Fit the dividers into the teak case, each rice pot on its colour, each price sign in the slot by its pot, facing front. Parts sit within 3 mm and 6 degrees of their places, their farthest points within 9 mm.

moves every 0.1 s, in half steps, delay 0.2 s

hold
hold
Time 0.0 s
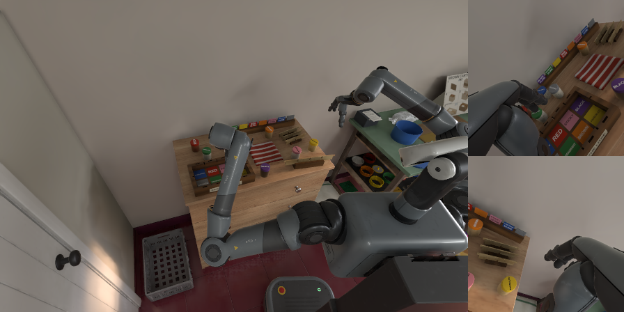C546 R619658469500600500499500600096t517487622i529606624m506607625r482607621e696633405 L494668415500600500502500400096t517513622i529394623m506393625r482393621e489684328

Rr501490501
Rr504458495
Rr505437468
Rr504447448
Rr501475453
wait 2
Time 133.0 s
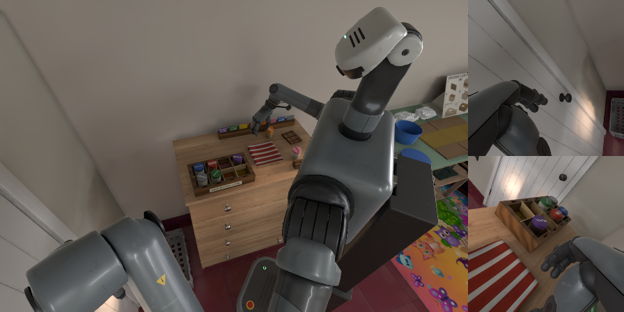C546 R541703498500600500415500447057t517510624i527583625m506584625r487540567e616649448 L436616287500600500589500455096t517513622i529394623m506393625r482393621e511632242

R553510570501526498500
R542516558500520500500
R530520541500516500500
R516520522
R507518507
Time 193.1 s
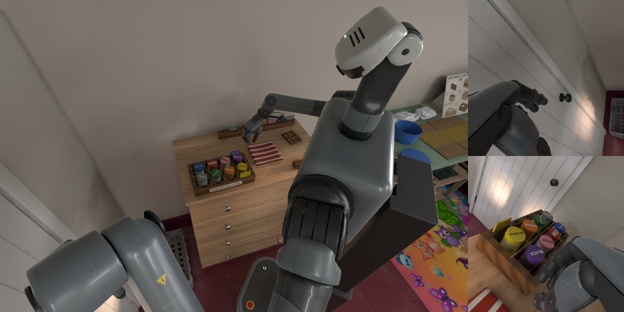C546 R525701473497600496413495451014t517532624i525562625m506562625r487541567e624641449 L436616287500600500589500455096t517513622i529394623m506393625r482393621e511632242

R510502541502538501500
R511502543500538500500
R511500543500538500500
R510500541502538501500
R510502541502538501500
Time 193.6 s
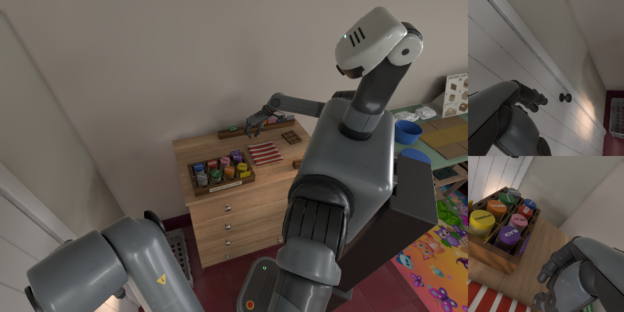C546 R528701486495600498401495487014t517532624i525562625m506562625r487541567e628642445 L436616287500600500589500455096t517513622i529394623m506393625r482393621e511632242

R510502541501538498500
R510502541501538498500e496522482
R508500543502538501500
R510500541502538501500
R510500541501538498500
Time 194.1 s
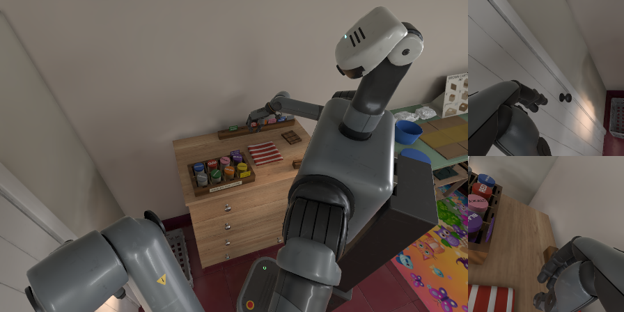C546 R530701497495600500403495523014t517532624i525562625m506562625r487541567e628645441 L436616287500600500589500455096t517513622i529394623m506393625r482393621e511632242

R511500543501538498500
R511502543502538501500
R508500543502538501500
R510502541501538498500
R510502541501538498500
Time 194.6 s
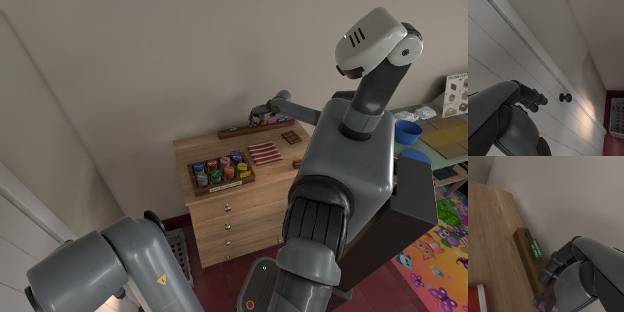C546 R533701509495600502417494555014t517532624i525562625m506562625r487541567e625652437 L436616287500600500589500455096t517513622i529394623m506393625r482393621e511632242

R510504541501538498500
R507504542501538498500
R508506540501536498500
R509508536502532501500
R508512530502528501500
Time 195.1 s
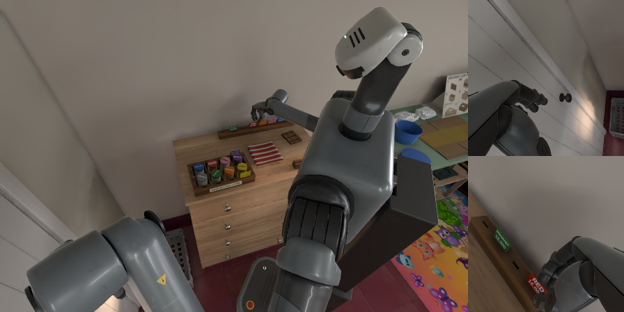C546 R536702520497600504441495581014t517532624i525562625m506562625r487541567e616658436 L436616287500600500589500455096t517513622i529394623m506393625r482393621e511632242

R505516524501522498500
R502516514501512498500
R501516506
R502510501500502500500
hold
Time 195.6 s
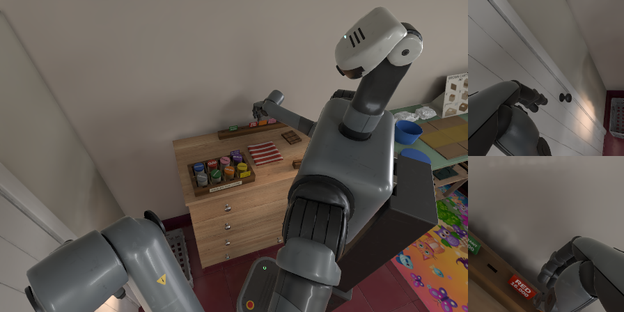C546 R537705527498600505461494592014t517532624i525562625m506562625r487541567e608662435 L436616287500600500589500455096t517513622i529394623m506393625r482393621e511632242

R500500500
hold
R497500500t500497500i500502500m500503500
R485508504t500494500i501506500m500506500
R471516506
R476522505
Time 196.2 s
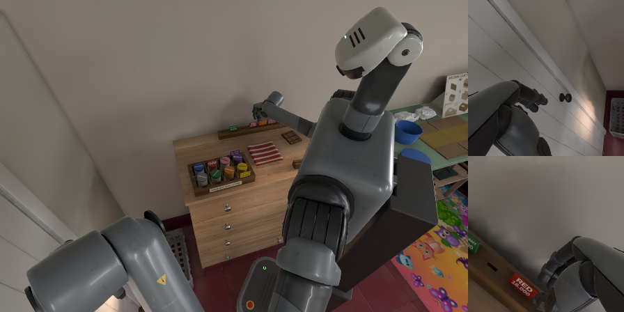C546 R537706528498600505462494592015t517531624i525562625m506562625r487541567e608662435 L436616287500600500589500455096t517513622i529394623m506393625r482393621e511632242

R492524501i500501500
R500520500
R501514498
R501508498
hold
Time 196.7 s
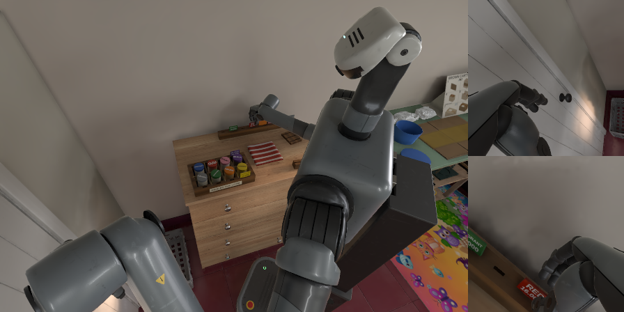C546 R533712529498600505462494592025t517526624i525568625m506568625r487541567e603663436 L436616287500600500589500455096t517513622i529394623m506393625r482393621e511632242

hold
R500502500t500503500i500497500m500497500
R500504500t500506500i500495500m500495500
Ri500495500m500495500
Rt500505500i500495500m500495500
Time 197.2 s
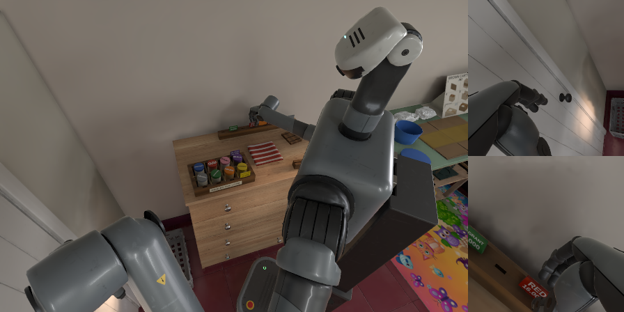C546 R533713529498600505462494592025t517526624i525567625m506567625r487541567e603663436 L436616287500600500589500455096t517513622i529394623m506393625r482393621e511632242

Rt500504500i500495500m500495500
Rt500504500i500495500m500495500
Rt500504500i499494500m500495500
Rt500505500i499494500m500495500
Rt500505500i499494500m500494500
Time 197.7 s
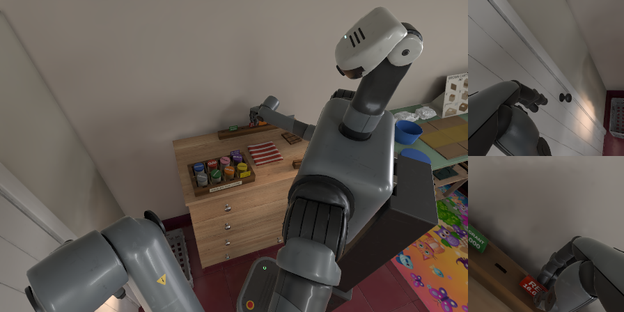C546 R533713528498600505462494592009t517534624i525559625m506559625r487541567e603663436 L436616287500600500589500455096t517513622i529394623m506393625r482393621e511632242

Rt500505500m500495500
R500498500t501505498i500497498m500498498r500500499
R500492500t501512495i500494497m500496496r500500497
R500482500t502517493i499492496m500494495
R500470500t502515494m500494497r500500497
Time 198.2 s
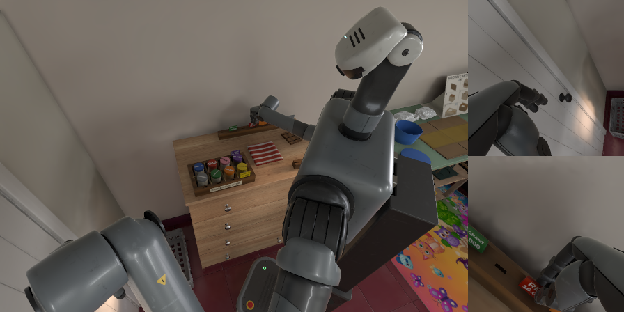C546 R533713528498600506462494592001t517537625i524554626m506554626r487541567e603663436 L436616287500600500589500455096t517513622i529394623m506393625r482393621e511632242

R498462496t502515495m500493497r500500497
R485458479r500500497
R468462459r500500497
R448474438
R437484423500498500500r500500497
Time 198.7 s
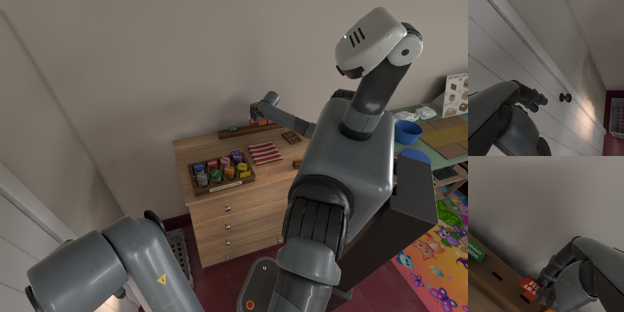C546 R532705527498600506462494592000t517539623i524554625m506554624r487541562e604663436 L436616287500600500589500455096t517513622i529394623m506393625r482393621e511632242

R430492415
R429494414
R430496413r500501498
R432498414e470514476
R432498414
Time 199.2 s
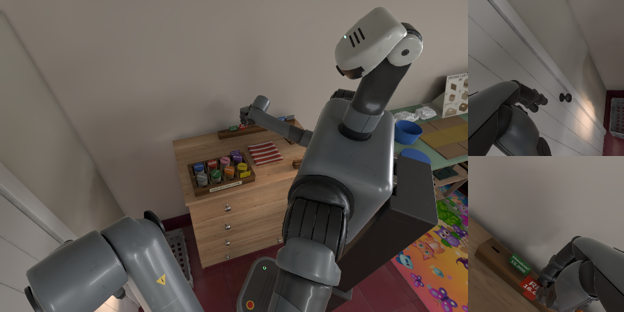C546 R515701507498600506461494592000t517539623i524554625m506554624r487541558e599668429 L436616287500600500589500455096t517513622i529394623m506393625r482393621e511632242

R429498414i499491497m500494497r500502499
R430498413500498500500
R430498413
R430498413e456504483
R430498415e459498505
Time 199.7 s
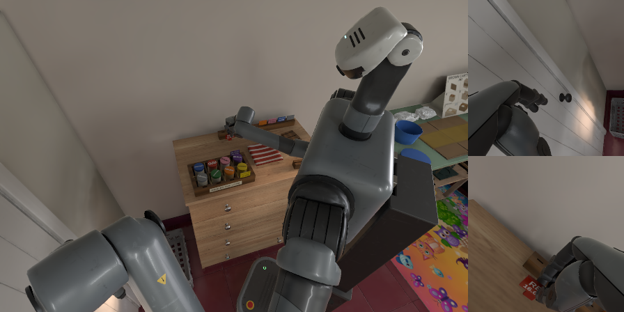C546 R497700483498600506461493592000t517539623i524554625m506554624r486543556e589671422 L436616287500600500589500455096t517513622i529394623m506393625r482393621e511632242

R434500420e459496505
R441504425498498499500e459496505
R451512438e469494509
R466518455e476496505
R480520476e488500499
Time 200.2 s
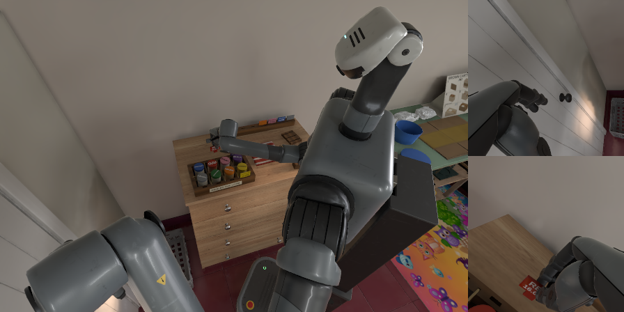C546 R479700461498600506460493591000t517539623i524554625m506554624r486543556e577671421 L436616287500600500589500455096t517513622i529394623m506393625r482393621e511632242

R494518491
R500512500
R502504501
hold
hold
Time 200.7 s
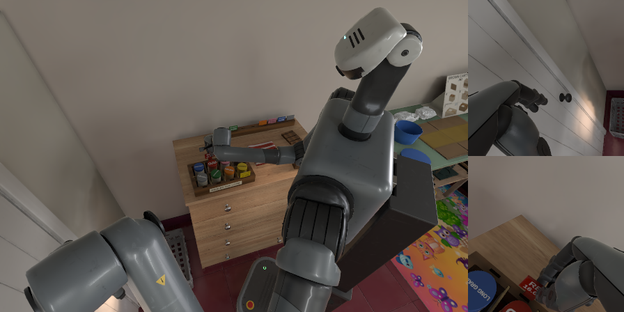C546 R474705455498600506460494591000t517539623i524554625m506554624r486543556e574671421 L436616287500600500589500455096t517513622i529394623m506393625r482393621e511632242

R500506500499508504500
R502512501499514509500e506500502
R502512501e507498507
R502508501
R502506501
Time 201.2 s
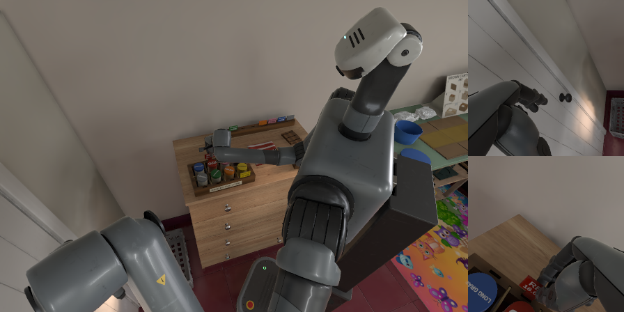C546 R474706455495600505465493593000t517539623i524554625m506554624r486543556e575671421 L436616287500600500589500455096t517513622i529394623m506393625r482393621e511632242

R502506501
R500506500
R500506500
hold
hold
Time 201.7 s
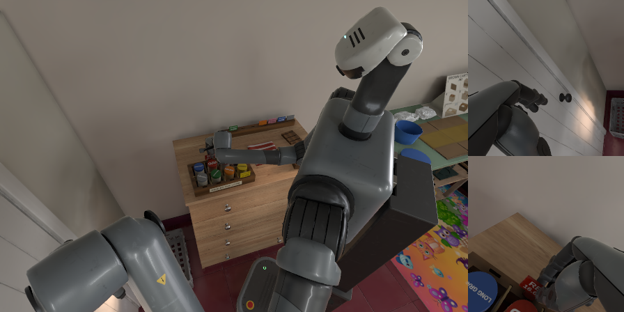C546 R474708455495600505466493594000t517539623i524554625m506554624r486543556e575671421 L436616287500600500589500455096t517513622i529394623m506393625r482393621e511632242

R500500500
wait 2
R500502500
R499504502498502499500
R500506503496502499500
R500506503496500499500
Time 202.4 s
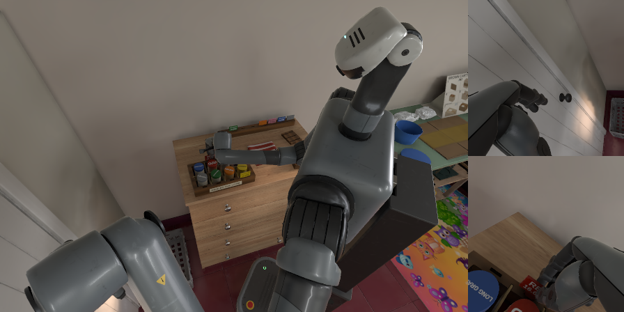C546 R474709455495600505466493594000t517539623i524554625m506554624r486543556e575671421 L436616287500600500589500455096t517513622i529394623m506393625r482393621e511632242

hold
R500500500498500499500
Rt503515494i499491496m500495498
hold
Rt499497500i500503500m500503500
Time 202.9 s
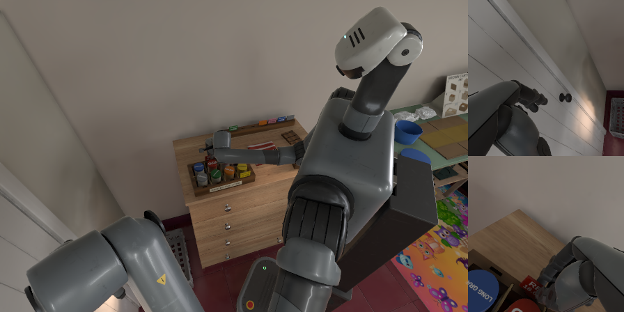C546 R474710455495600502466496594000t517539623i524554625m506554624r486543556e575671421 L436616287500600500589500455096t517513622i529394623m506393625r482393621e511632242

Rt499494500
Rt498494500i500503500m500503500
R500500500t499495500i500503500m500503500
Rt499500500i500503500m500503500
Rt501503501i500503500m500504500
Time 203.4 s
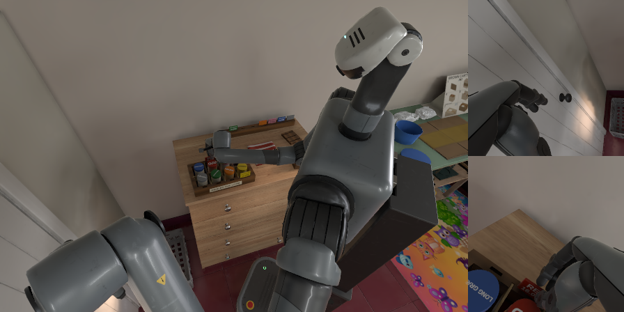C546 R474710455496600502466496594007t516534623i524557625m506557624r486543556e574671421 L436616287500600500589500455096t517513622i529394623m506393625r482393621e511632242

Ri500504500m500504500
Rt501503500
hold
Ri500501500
Rt500499500
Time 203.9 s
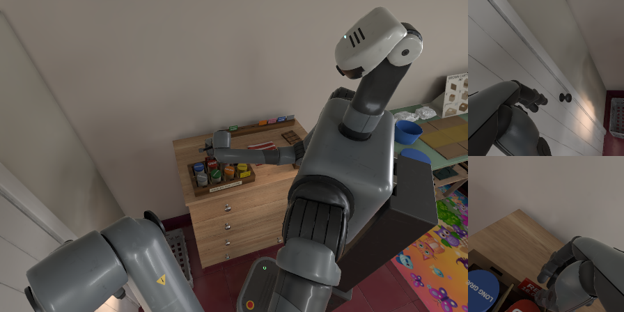C546 R474710455496600502466496594009t516536624i525562625m506562624r486543556e574671421 L436616287500600500589500455096t517513622i529394623m506393625r482393621e511632242

hold
hold
hold
R500490500t501496500m500499500r500498508
R502480501
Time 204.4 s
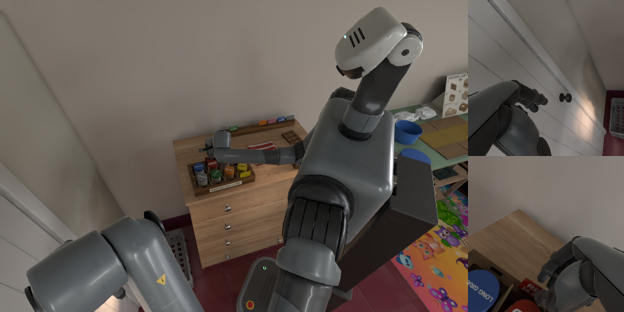C546 R474710455496600502466496594010t516536624i525562625m506563624r486543556e574671421 L436616287500600500589500455096t517513622i529394623m506393625r482393621e511632242

R507466507
R517460517r500499505
R538464537
R556476555501498498500
R570488570e560496526
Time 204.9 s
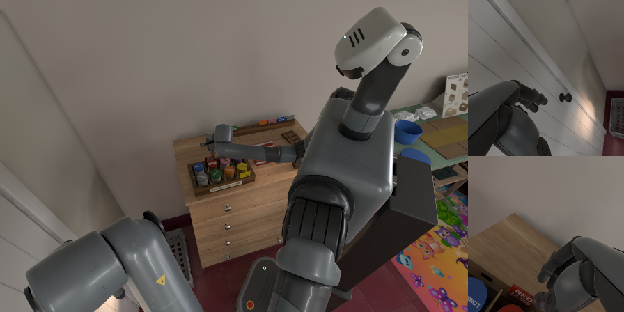C546 R476702458495600502466496594014t517532624i525562625m506562624r487541565e575671422 L436616287500600500589500455096t517513622i529394623m506393625r482393621e511632242

R577496575e567492526
R578500576
R578502576503500500500
R577502578
R577502575501498498500i500499500
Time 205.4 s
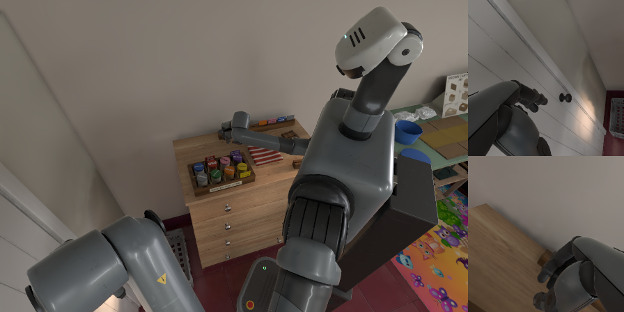C546 R496700477496600503465496594014t517532624i525562625m506562624r487540567e590669427 L436616287500600500589500455096t517513622i529394623m506393625r482393621e511632242

R577502575501498498500e559478518
R578502576e556476518
R578502576e551476515
R578502576
R578500576503498500500
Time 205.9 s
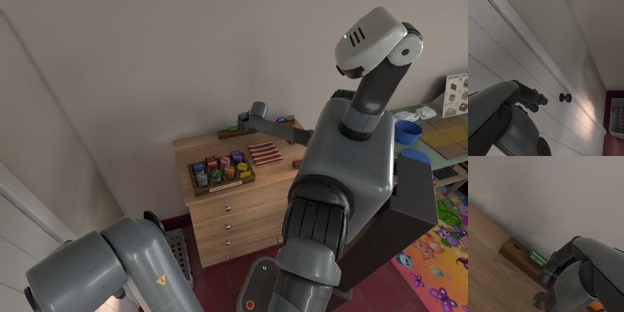C546 R516701497497600504464495593013t517532624i525562625m506562624r487540567e606664432 L436616287500600500589500455096t517513622i529394623m506393625r482393621e511632242

R577502575
R577502575
R577502575501500498500
R573504573
R566508565e523474519
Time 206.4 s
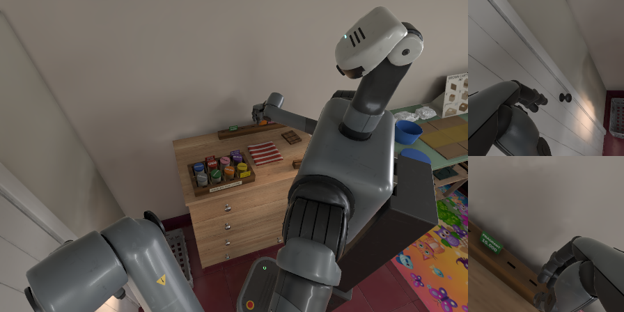C546 R537701517497600505463495593013t517532624i525562625m506562624r487540567e617658435 L436616287500600500589500455096t517513622i529394623m506393625r482393621e511632242

R554514551503500500500
R539518538
R520520520
R507518507
hold
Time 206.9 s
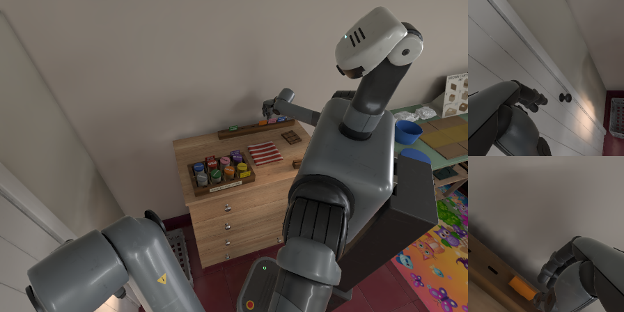C546 R552704532498600506463494593013t517532624i525562625m506562624r487540567e622653439 L436616287500600500589500455096t517513622i529394623m506393625r482393621e511632242

R498502499
hold
hold
R483508503500498500500t500497500i500503500m500503500
R471518506t500494500i501506500m500506500
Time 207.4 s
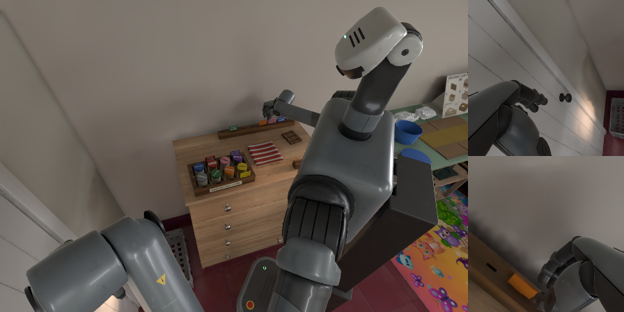C546 R552706532498600506463493593013t517532624i525562625m506562624r487540567e621653439 L436616287500600500589500455096t517513622i529394623m506393625r482393621e511632242

R478524504
R492524501
R498520499
R501514498
R503508500
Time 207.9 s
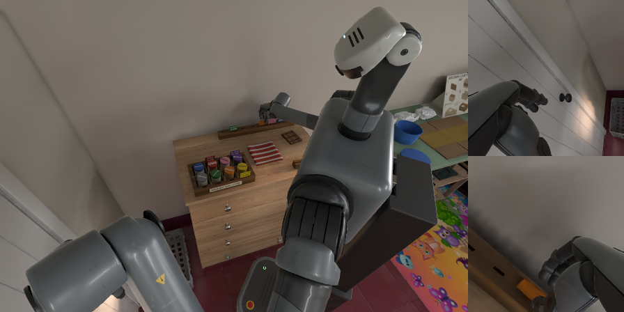C546 R548711533498600506462494592025t517526624i525567625m506567624r487540567e617655440 L436616287500600500589500455096t517513622i529394623m506393625r482393621e511632242

hold
hold
hold
Rt500505500i500495500m500496500
R500502500
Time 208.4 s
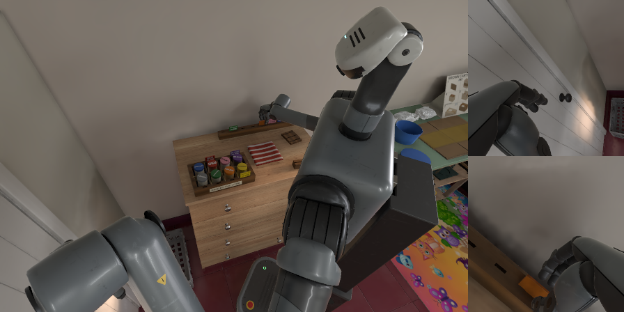C546 R548713533498600506462493592025t517526623i525567625m506568624r487540567e617655439 L436616287500600500589500455096t517513622i529394623m506393625r482393621e511632242

Rt500505500i500495500m500496500
Rt500504500i499495500m500496500
Rt500504500i500495500m500496500
Rt500504500i499495500m500496500
Rt500504500i499494500m500496500
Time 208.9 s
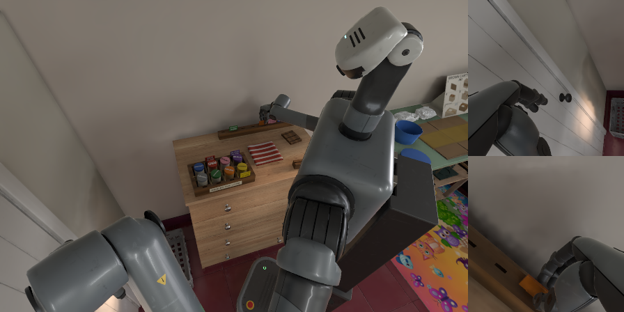C546 R548713533498600506462493592014t517532624i525562625m506563624r487540567e617656439 L436616287500600500589500455096t517513622i529394623m506393625r482393621e511632242

Rt500504500i499494500m500496500
Rt500504500i499494500m500496500
Ri500498499m500495500
Rt500499500i500499499m500495500
R500492500t500502499i500496499m500501500
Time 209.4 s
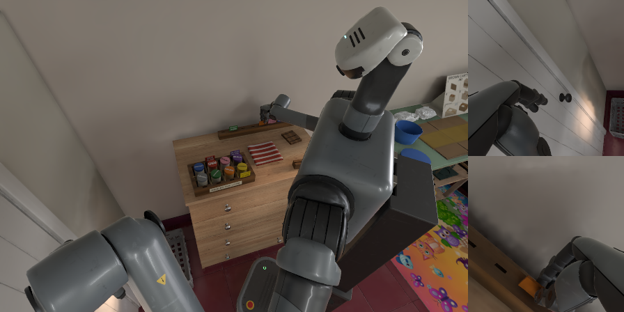C546 R548713533498600506462493592002t517537624i524555626m506556624r487540567e617656439 L436616287500600500589500455096t517513622i529394623m506393625r482393621e511632242

R500480500t501508498i499493499m500499499r500500499
R500468500t501515495i499491497m500497497r500500497
R500460497500498500500t502518494i499489496m500494497
R495454489500490500500m500494497r500500497
R491452479500482500500r500500497
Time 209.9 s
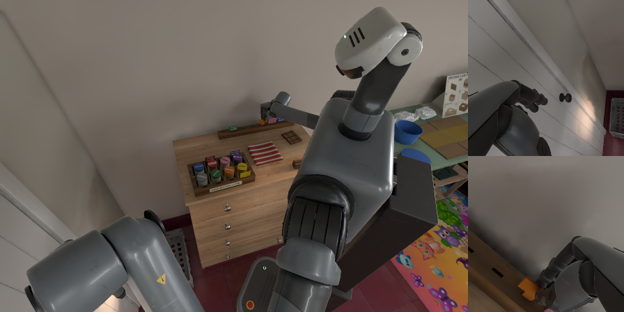C546 R548708533498600506462493592000t517538624i524553626m506555624r487540565e618655440 L436616287500600500589500455096t517513622i529394623m506393625r482393621e511632242

R486460468498472499500i499489496r500500497
R483472458498466499500r500500497
R480482456500462500500
R478488455499462502500r500501497
R478494455499462502500
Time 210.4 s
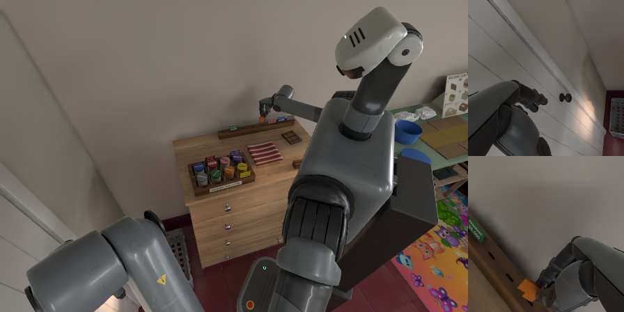C546 R544698525497600505442494581000t516538624i524553626m506554624r487540560e625649441 L436616287500600500589500455096t517513622i529394623m506393625r482393621e511632242

R480496453500462500500e525464513
R480498453500460500500r500501498
R480498453499460502500
R480500453499462502500
R480500453500462500500
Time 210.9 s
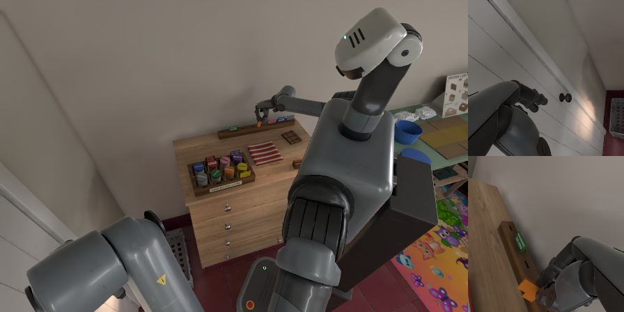C546 R539697514496600504419494558000t516538624i524553626m506554624r487542558e632640444 L436616287500600500589500455096t517513622i529394623m506393625r482393621e511632242

R480498456500462500500
R478498455499460502500
R480500453497460500500
R480500453498462499500
R478498455500462500500
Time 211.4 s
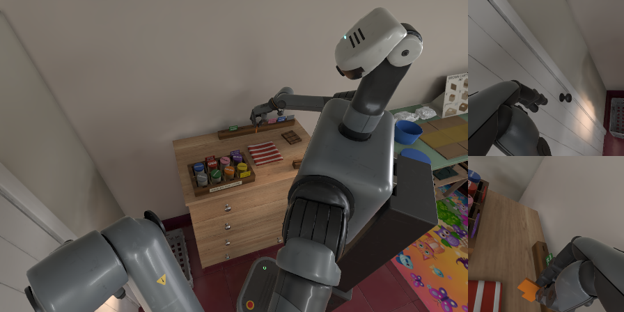C546 R533697500494600502403493522000t516538624i524553626m506554624r487542556e634632448 L436616287500600500589500455096t517513622i529394623m506393625r482393621e511632242

R478498455500460500500
R478498455500460500500
R480498453499462502500
R478498455499462502500
R480500453498462499500
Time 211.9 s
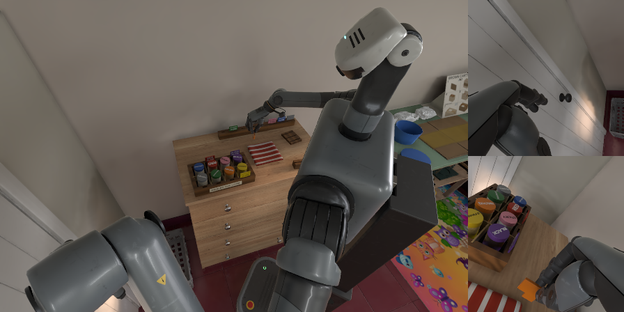C546 R528697489494600500401494490000t516538624i524553626m506554624r487542556e631628453 L436616287500600500589500455096t517513622i529394623m506393625r482393621e511632242

R478498455500462500500
R478498455500460500500
R478498455500460500500
R480498453500462500500
R480500453498462499500
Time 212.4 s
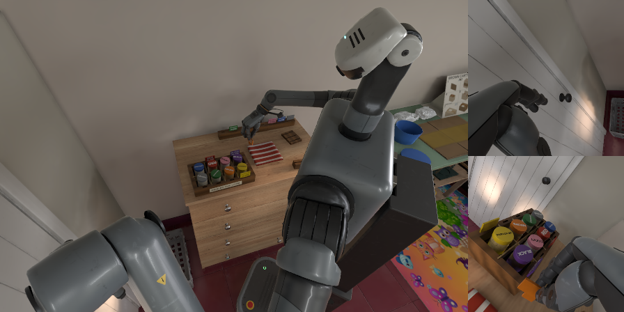C546 R522696475494600498413494452000t516538624i524553626m506554624r487542556e625630457 L436616287500600500589500455096t517513622i529394623m506393625r482393621e511632242

R480500453498462499500t504516494r500501500
R478498455499462502500
R478498455499462502500
R480498453500462500500
R480498453500460500500
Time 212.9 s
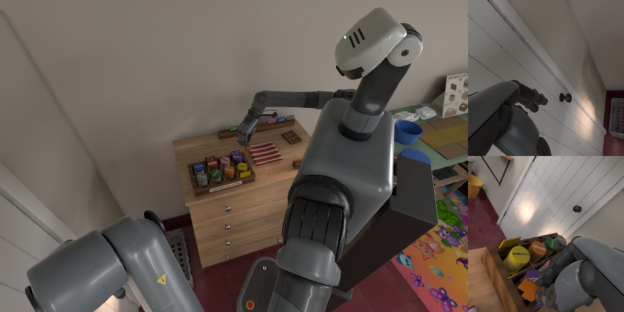C546 R516696463495600496435494424000t517538623i524553626m506554624r486543556e616633460 L436616287500600500589500455096t517513622i529394623m506393625r482393621e511632242

R480498453500460500500
R478498455500462500500
R478500455500462500500
R478500455500462500500
R480498453500462500500
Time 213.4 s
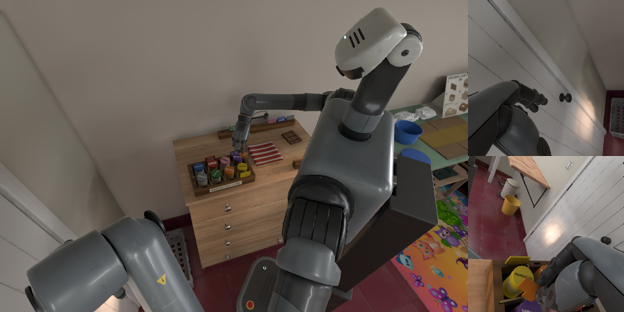C546 R511696450497600494466494406000t517538623i524553626m506554624r486543556e604637463 L436616287500600500589500455096t517513622i529394623m506393625r482393621e511632242

R480498453500462500500
R478500452500462500500
R478500452500462500500
R480502453500460500500
R480506456500462500500
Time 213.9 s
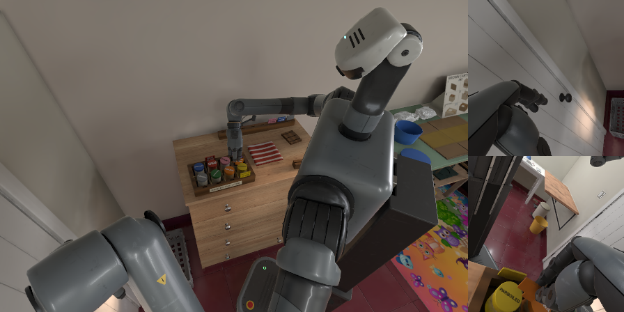C546 R505696437500600494502494400000t517538623i524553626m506554624r486543556e590641464 L436616287500600500589500455096t517513622i529394623m506393625r482393621e511632242

R480512459500464500500
R484516461500468500500
R486524468500474500500
R491532479500482500500
R497528488
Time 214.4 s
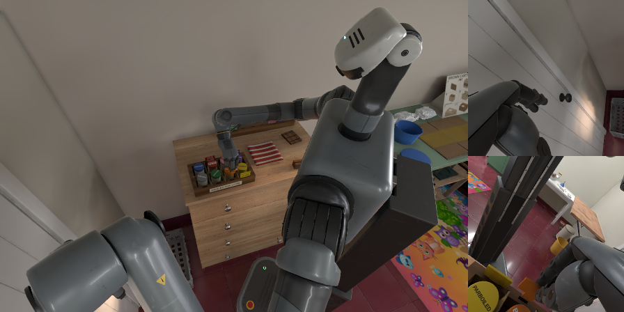C546 R500699426502600494534494406000t517538623i524553626m506554624r486543556e575644461 L436616287500600500589500455096t517513622i529394623m506393625r482393621e511632242

R498522496500498500500
R500512500
hold
hold
hold
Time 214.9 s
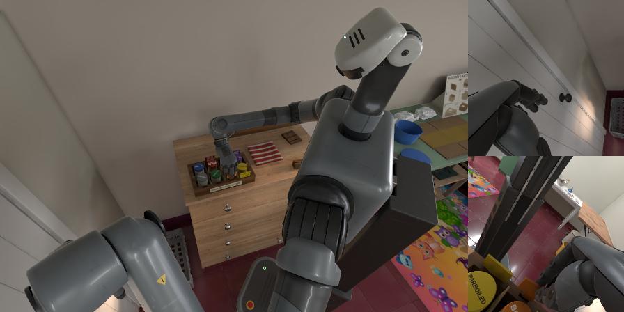C546 R499705424503600494540494408000t517538623i524553626m506554624r486543556e570646458 L436616287500600500589500455096t517513622i529394623m506393625r482393621e511632242

R498502499502510494500
R497506500504520488500
R497508500503516490500
R500506500
R501506498
R500506500
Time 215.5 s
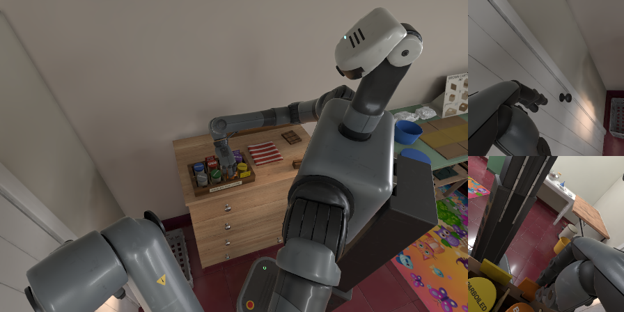C546 R499706424508600496530493405000t517538623i524553626m506554624r486543556e570647458 L436616287500600500589500455096t517513622i529394623m506393625r482393621e511632242

R500506500
R500506500
hold
hold
hold
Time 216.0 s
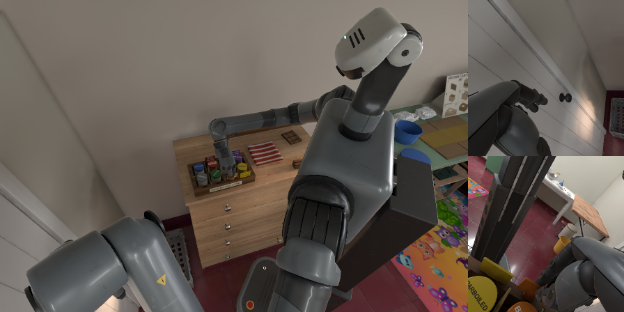C546 R499707424508600496530493405000t517538623i524553626m506554624r486543556e570647457 L436616287500600500589500455096t517513622i529394623m506393625r482393621e511632242

R501504498503500500500
R500510497506502502500i499488495
R500510497506502502500
R501508498504500501500
R501506498
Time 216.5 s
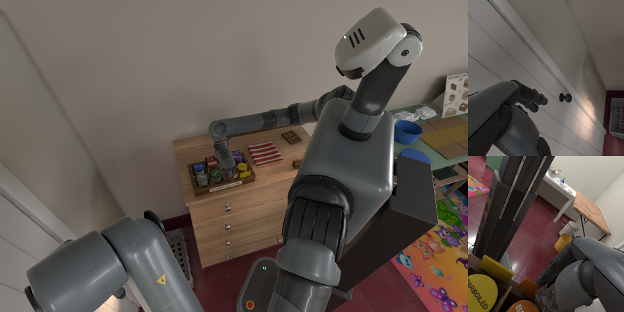C546 R499709424508600498529495405000t517538623i524553626m506554624r486543556e570648457 L436616287500600500589500455096t517513622i529394623m506393625r482393621e511632242

R500502500502500501500
hold
hold
Rt500497500i500503501m500503500
Rt499496500
